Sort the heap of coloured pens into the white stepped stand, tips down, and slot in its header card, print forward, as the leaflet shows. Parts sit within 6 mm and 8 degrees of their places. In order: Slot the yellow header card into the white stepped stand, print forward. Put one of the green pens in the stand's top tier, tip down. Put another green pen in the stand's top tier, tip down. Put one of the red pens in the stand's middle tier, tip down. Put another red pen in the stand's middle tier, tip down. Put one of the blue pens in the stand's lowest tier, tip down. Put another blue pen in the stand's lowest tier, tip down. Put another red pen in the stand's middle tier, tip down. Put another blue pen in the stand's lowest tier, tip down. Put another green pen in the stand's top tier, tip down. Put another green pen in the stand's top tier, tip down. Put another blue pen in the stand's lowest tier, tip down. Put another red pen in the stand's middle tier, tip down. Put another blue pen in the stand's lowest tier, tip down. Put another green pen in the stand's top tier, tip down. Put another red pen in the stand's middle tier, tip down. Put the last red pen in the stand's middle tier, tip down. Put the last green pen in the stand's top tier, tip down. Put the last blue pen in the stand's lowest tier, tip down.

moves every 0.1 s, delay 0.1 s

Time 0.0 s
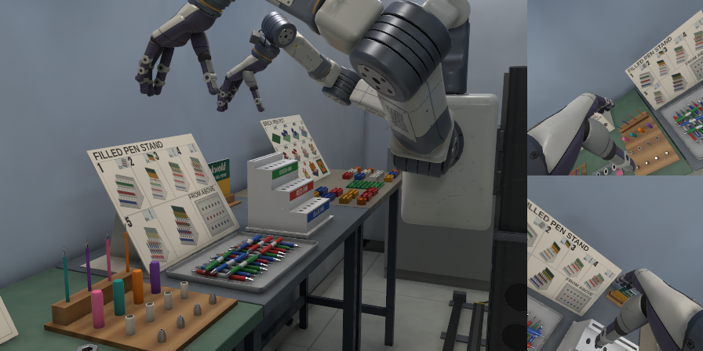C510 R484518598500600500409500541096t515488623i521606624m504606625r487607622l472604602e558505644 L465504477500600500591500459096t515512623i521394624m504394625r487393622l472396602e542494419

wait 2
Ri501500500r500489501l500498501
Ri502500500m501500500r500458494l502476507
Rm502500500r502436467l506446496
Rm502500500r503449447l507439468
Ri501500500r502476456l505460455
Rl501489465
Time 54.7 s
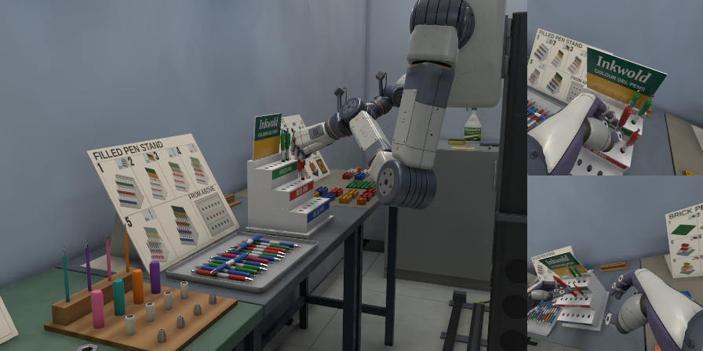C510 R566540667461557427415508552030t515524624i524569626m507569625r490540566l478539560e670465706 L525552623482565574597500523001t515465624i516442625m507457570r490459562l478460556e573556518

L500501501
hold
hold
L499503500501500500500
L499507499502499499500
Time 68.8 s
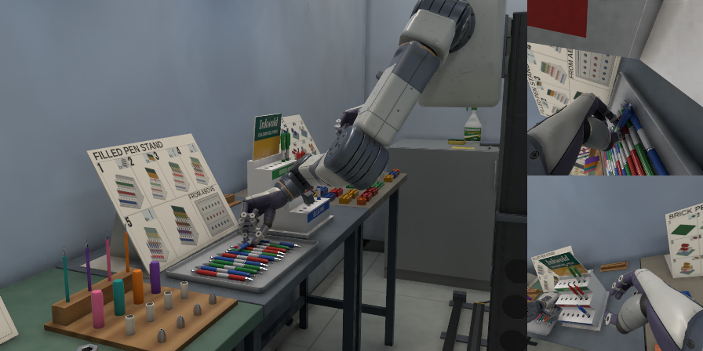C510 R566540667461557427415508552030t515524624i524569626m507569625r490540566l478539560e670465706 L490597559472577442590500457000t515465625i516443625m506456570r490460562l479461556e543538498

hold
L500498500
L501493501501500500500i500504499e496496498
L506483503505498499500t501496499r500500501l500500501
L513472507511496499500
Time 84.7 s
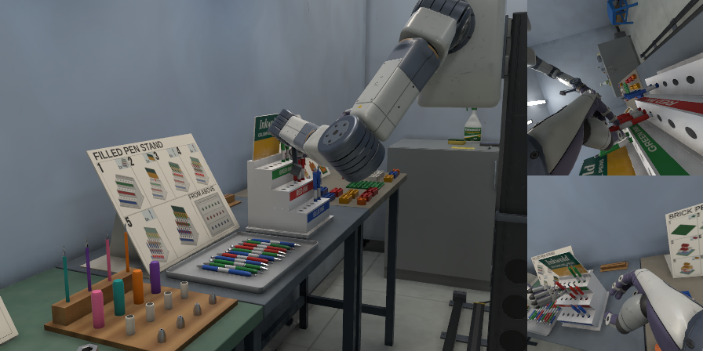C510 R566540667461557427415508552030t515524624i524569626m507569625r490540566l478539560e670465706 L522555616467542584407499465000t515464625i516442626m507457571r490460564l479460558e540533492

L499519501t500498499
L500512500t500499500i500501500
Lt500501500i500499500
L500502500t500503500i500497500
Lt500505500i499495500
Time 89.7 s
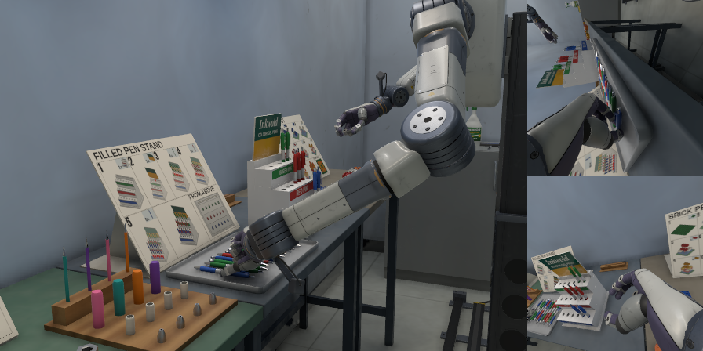C510 R566540667461557427415508552030t515524624i524569626m507569625r490540566l478539560e670465706 L480600513426557535458500409000t515463625i516441625m506456571r490460563l479460557e570526462

hold
L500500500i501503499r499499499l501500499
L501496501t501498499
L502490502501498498500i500503499r500499500
L505481508504495495500r500500501
L511474516507490491500t500497499l500500501
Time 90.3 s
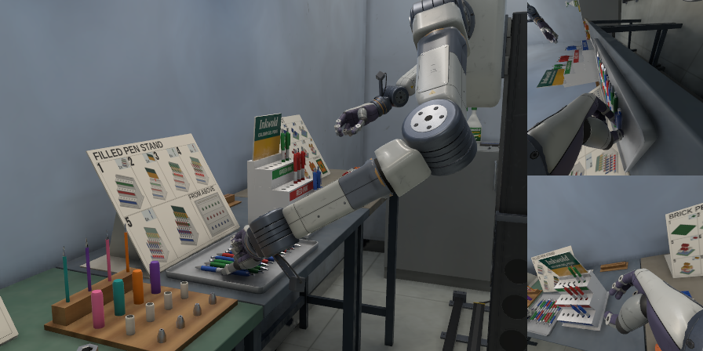C510 R566540667461557427415508552030t515524624i524569626m507569625r490540566l478539560e670465706 L480598514426558534459501409000t515463625i516441625m506456569r490459561l479460555e570525461

L517470527512484487500
L522469535516479483500m500500501
L526468541519475479500
L528469543520473478500
L528469544520472477500
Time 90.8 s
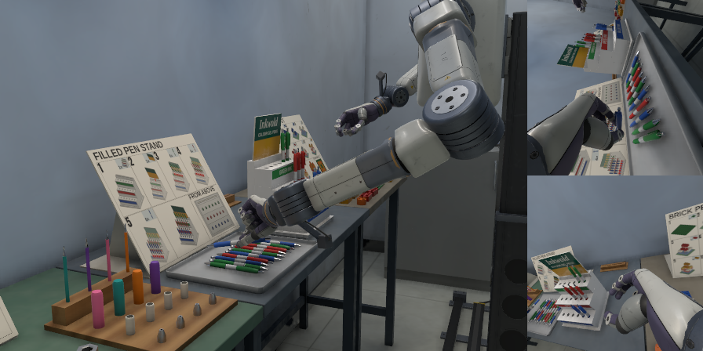C510 R566540667461557427415508552030t515524624i524569626m507569625r490540566l478539560e670465706 L489585527433569527489527404000t515463624i516441625m506456570r490459562l479460556e577517454

L528471543520473478500
L527470543520473477500
L527471542520473478500
L527473544520473478500e513527516
L528476548520473478500
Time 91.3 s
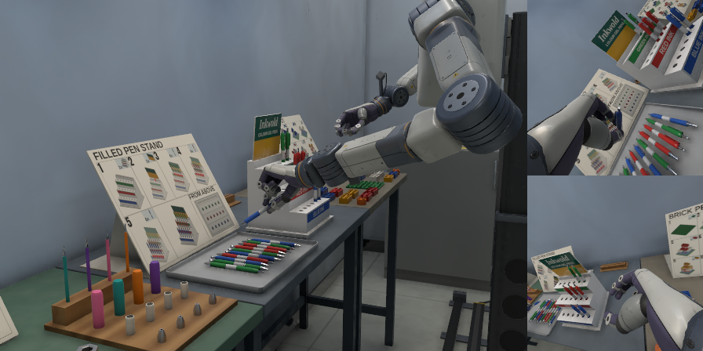C510 R566540667461557427415508552030t515524624i524569626m507569625r490540566l478539560e670465706 L503571548451584525546549426000t515463624i516441625m506456570r490459562l479460556e582516453

L528481552519473477500
L529486558519474477500
L530491563519475477500e536566586
L530493566518475477500e540556600
L530495568518476477500e532540599
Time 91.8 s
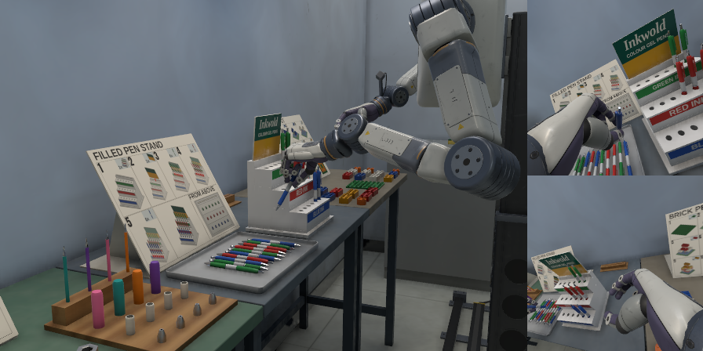C510 R566540667461557427415508552030t515524624i524569626m507569625r490540566l478539560e670465706 L518562574471589537588540473000t515463624i516441625m506456570r490459562l479460556e595543479

L528497567517476477500e514526585
L524500559515479480500e496515563
L519503550513483484500e488510547
L512505537509488489500e487506532
L507506523506493493500e489503519
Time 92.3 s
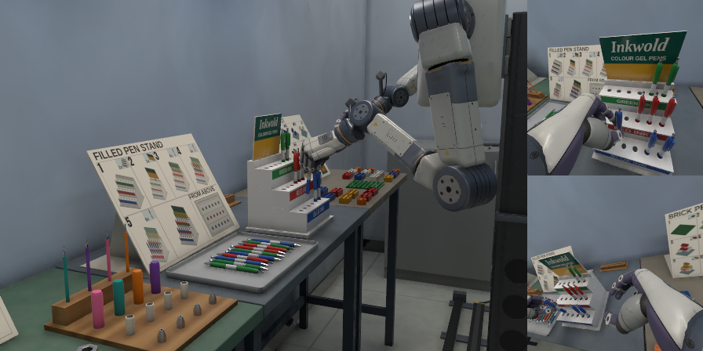C510 R566540667461557427415508552030t515524624i524569626m507569625r490540566l478539560e670465706 L532561605485584553599508515000t515463624i516441625m506456570r490459562l479460556e601556516

L503504512503496496500e492501508
hold
hold
hold
L500505499499502501500e494500494
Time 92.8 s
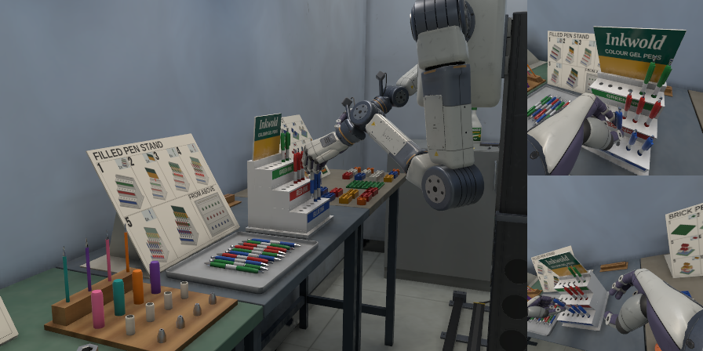C510 R566540667461557427415508552030t515524624i524569626m507569625r490540566l478539560e670465706 L533563612487582556597500523000t515463624i516441625m506456570r490459562l479460556e598557521

L500509499498503501500e489500489
L500514499e483500485
L500517499t499498499e480500485
L500523500498500499500e478500487
L499527502496500499500e477499491
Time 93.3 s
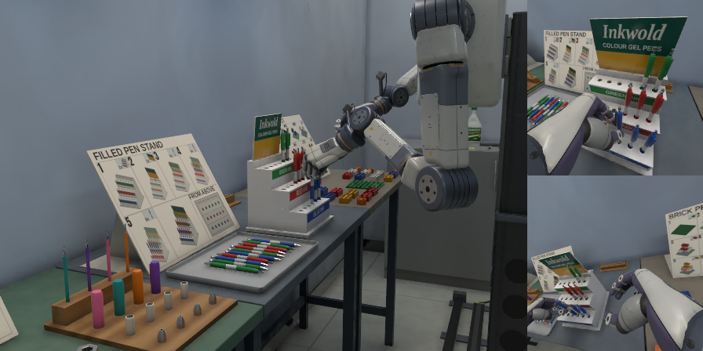C510 R566540667461557427415508552030t515524624i524569626m507569625r490540566l478539560e670465706 L534567611488583555598501520000t515463624i516441625m506456570r490459562l479460556e592557516

L499525502e478498493
L500519501i500502500e486499494
L500511500t500499500i500501500
L501506500t500501500i500499500
Lt500504500i500497500
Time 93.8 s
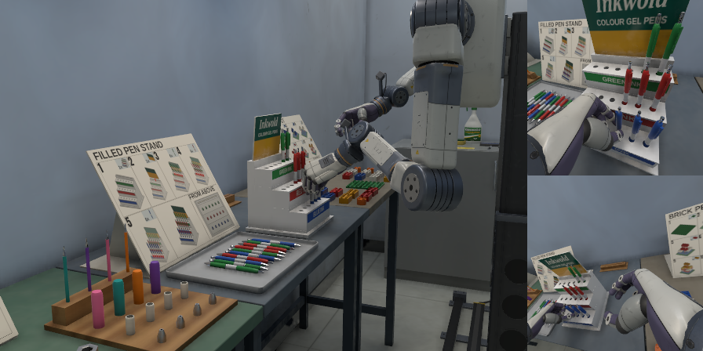C510 R566540667461557427415508552030t515524624i524569626m507569625r490540566l478539560e670465706 L533578612488585552598501521000t514464624i516441625m506456570r490459562l479460556e584556513

Lt500505500i499495500
Lt500505500i499497500r500500501
Li500498500m500500502r500500502l500500502
Lt501502500i500499500
L500498497t501499500i500501500m500500502r500500502
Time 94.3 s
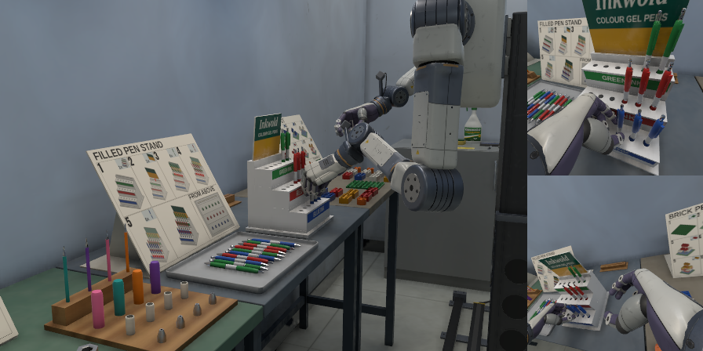C510 R566540667461557427415508552030t515524624i524569626m507569625r490540566l478539560e670465706 L533578612488585552598501520008t514469624i515437625m506456571r490459563l478460557e584556513

L501495493t501499500m500500502r500500502l500500501
L499492485498503501500i500501500
L496489476496507504500m500500502l501500501
L490490465493514509500r500501501e478485453
L483493455491521513500e466474436
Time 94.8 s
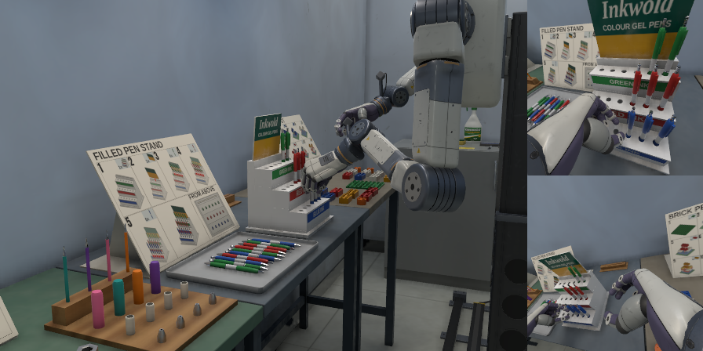C510 R566540667461557427415508552030t515524624i524569626m507569625r490540566l478539560e670465706 L533575605488586550599505515007t515469624i516438625m506456574r490459565l479461559e583555507

L476498450488527516500e457461425
L472501448486530518500e456449426
L470503447485532520500e457437429
L471504447485532520500e462429437
L471504448484532520500
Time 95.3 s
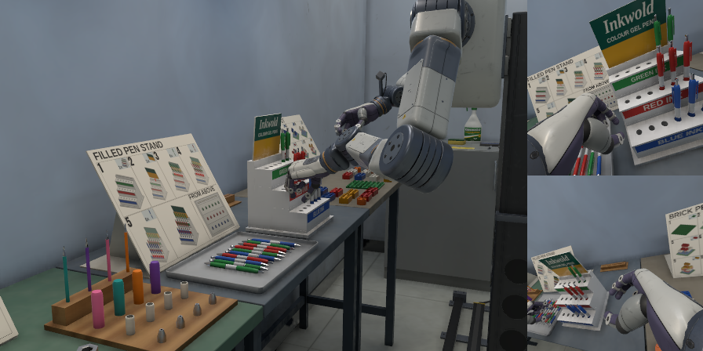C510 R566540667461557427415508552030t515524624i524569626m507569625r490540566l478539560e670465706 L520575580483591537588531465007t515469624i516438625m506456574r490460566l479460559e564535474

L471504447484532520500
L472506448485532521500
L473507450485531522500
L477509457486527522500
L480509465488523521500
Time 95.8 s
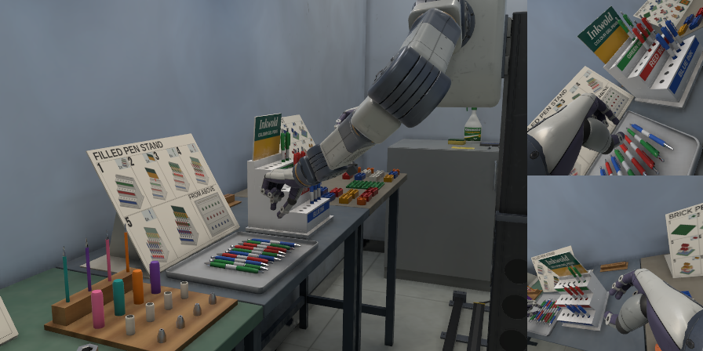C510 R566540667461557427415508552030t515524624i524569626m507569625r490540566l478539560e670465706 L505577555465590526543540419007t515469624i516438625m506456574r490460566l479460559e555505455

L484510470489519520500
L483511469489519521500
L480514462487521525500
L477516456486523527500
L476517456486524528500
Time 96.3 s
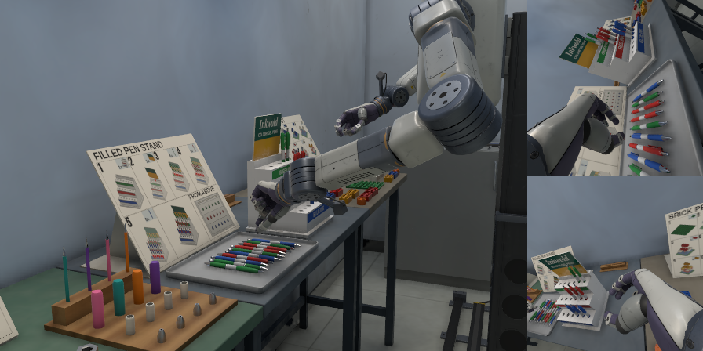C510 R566540667461557427415508552030t515524624i524569626m507569625r490540566l478539560e670465706 L495583538442577525496528404007t515469624i516438625m506456574r490460566l479460559e575516454

L477517460487523525500
L480518466489519521500
L484516474491514516500
L490512483494509510500
L495507491497505505500
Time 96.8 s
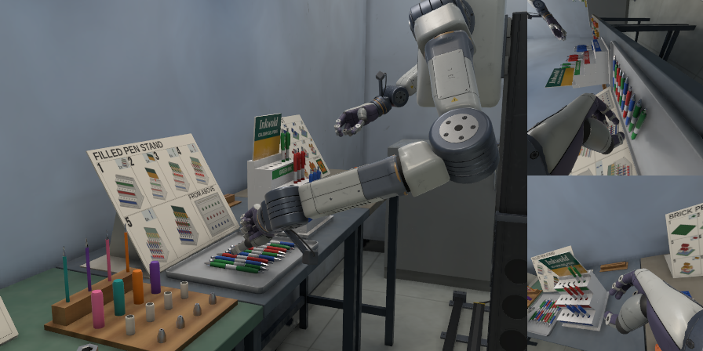C510 R566540667461557427415508552030t515524624i524569626m507569625r490540566l478539560e670465706 L485590521426559534460503408007t515469624i516438625m506456574r490460566l479460559e581529463

hold
hold
L500500500
hold
L500502500
L500509500499500500500
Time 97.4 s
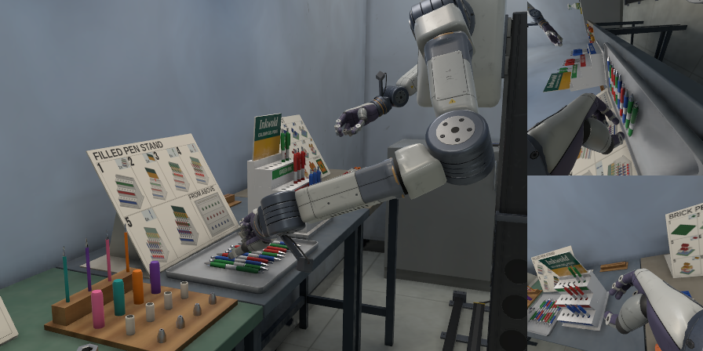C510 R566540667461557427415508552030t515524624i524569626m507569625r490540566l478539560e670465706 L484592519426557535457500410007t515469624i516438625m506456574r490460566l479460559e579530464

L500516501
L500518501
L500515500
L500510498
L499507496t500496500i500504500
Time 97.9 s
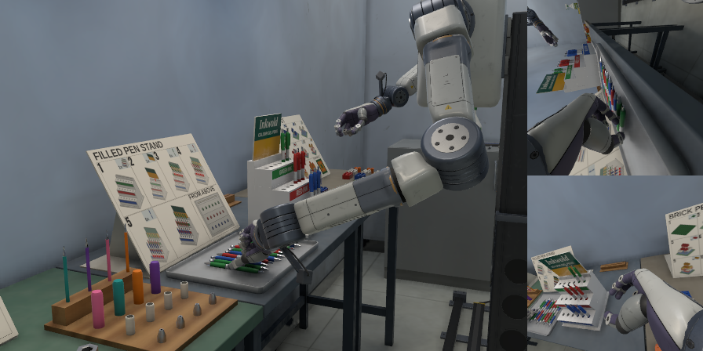C510 R566540667461557427415508552030t515524624i524569626m507569625r490540566l478539560e670465706 L484598520426557535457500410006t515469624i515438625m506456574r490460566l479460559e579533467

L499506496
L498504496t500496500i501504500
Lt500496500i501505500
L499502499t500496500i501506500
Lt500499500i500502499
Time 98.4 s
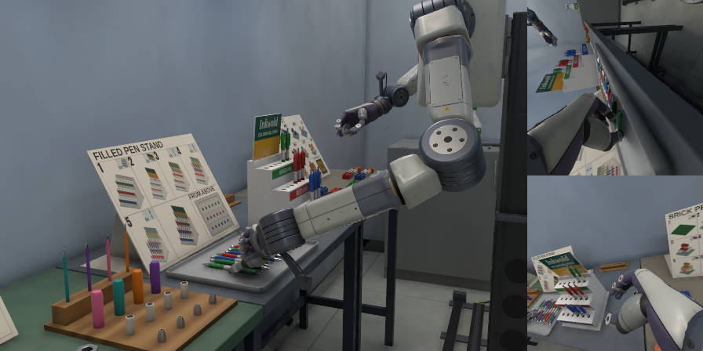C510 R566540667461557427415508552030t515524624i524569626m507569625r490540566l478539560e670465706 L484600518426557535457500410001t515464624i516441626m506456574r490460566l479460559e578533468

Lt501496499i501506498m500500498r500499499l500500499
Li501505498m500500497r500500497l500500498
Lt501495498i501507498
Lm500500497r500500497l500500498
Lt500496499m500500497l500500498
L500501499r500499498
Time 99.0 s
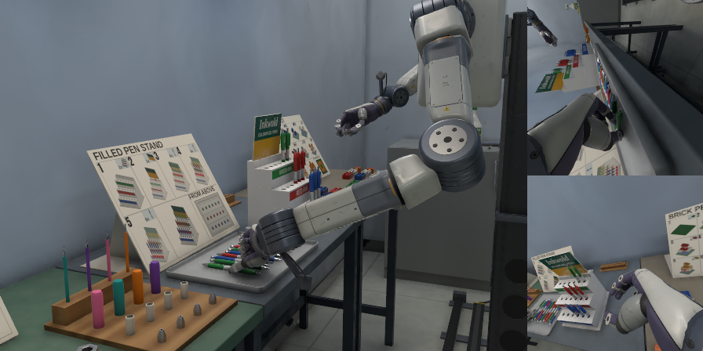C510 R566540667461557427415508552030t515524624i524569626m507569625r490540566l478539560e670465706 L484600518426557535457500410000t515464624i516442626m506456571r490460563l479460557e578533468

L500496500500500499500
L500488503501499498500i501505499
L502476511504495495500t501496499
L505465522507491491500
L509456534512487486500
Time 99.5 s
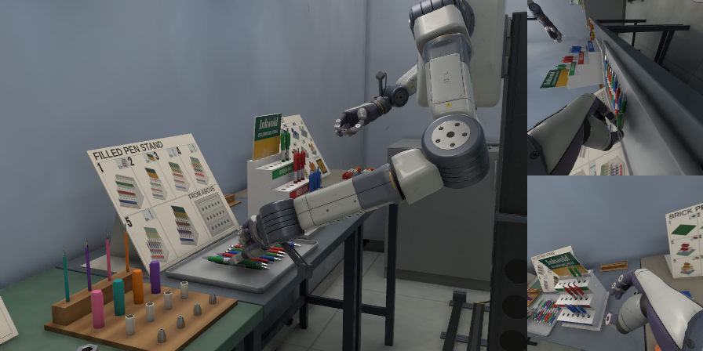C510 R566540667461557427415508552030t515524624i524569626m507569625r490540566l478539560e670465706 L484594521427560534461505408000t515464625i516442626m506456569r490459561l478460556e578531465

L510450545516482482500m500500501r500500501
L511448552518479479500
L512447556519478477500i500504499l500500501
L512449555520479478500
L511454550519481481500
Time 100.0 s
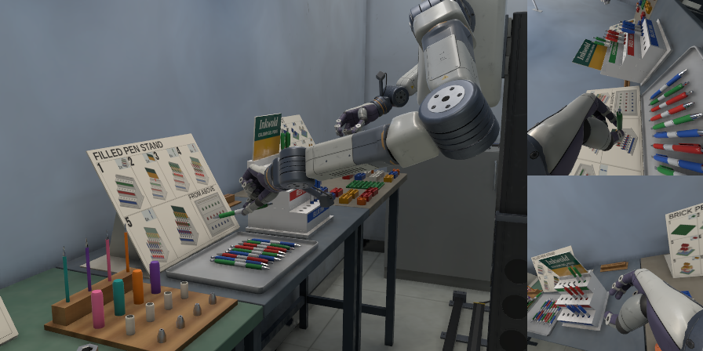C510 R566540667461557427415508552030t515524624i524569626m507569625r490540566l478539560e670465706 L490570544439574530499537407000t515464625i516442626m506456570r490459562l478460556e575518455

L509457544517482482500e443451498
L508459541515481482500e456472507
L509460542515481481500e470496513
L511461545516480480500
L512461550517478478500
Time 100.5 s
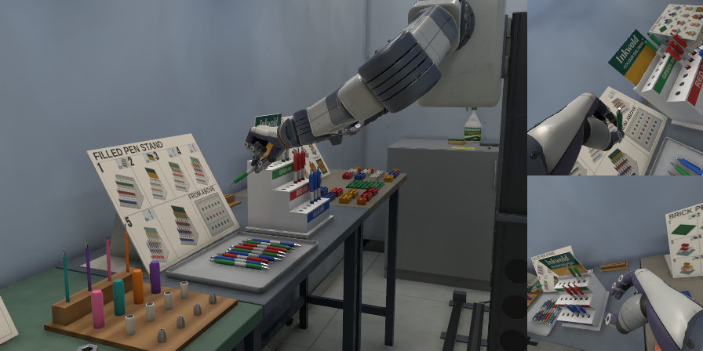C510 R566540667461557427415508551030t515524624i524569626m507569625r490540566l478539560e670465706 L495549566454582535541554427000t515464625i516442626m506456570r490459562l478460556e551499454

L514467553517476476500
L515475556517475474500e480568563
L515483555515475473500
L515488556515474472500
L514492554514473473500
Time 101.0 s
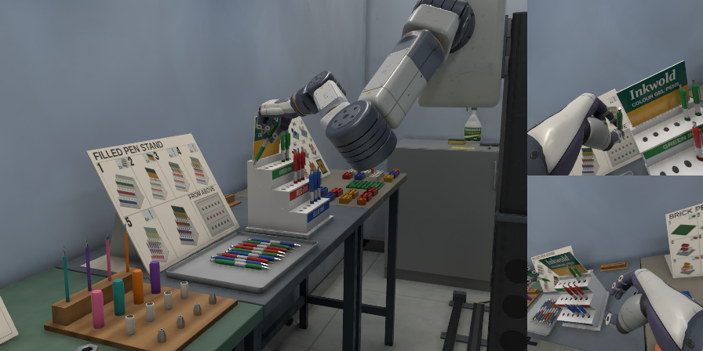C510 R566540667461557427415508552030t515524624i524569626m507569625r490540566l478539560e670465706 L503536593474586544585542468000t515464625i516442626m506456570r490459562l478460556e542526479

L514495554513473474500e503541601
L513497550512476476500e507526591
L511501544510481480500e510516573
L508504534508486486500e510509552
L504505522505491492500e504502529
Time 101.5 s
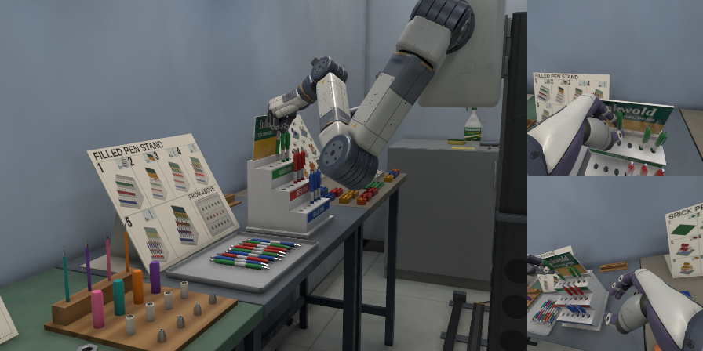C510 R566541667461557427415508552030t515524624i524569626m507569625r490540566l478539560e670465706 L510534618490583554599506510000t515464625i516442626m506456570r490459562l478460556e543544523

L501504511502495496500e499498512
L500503505
hold
L500500500
hold
hold
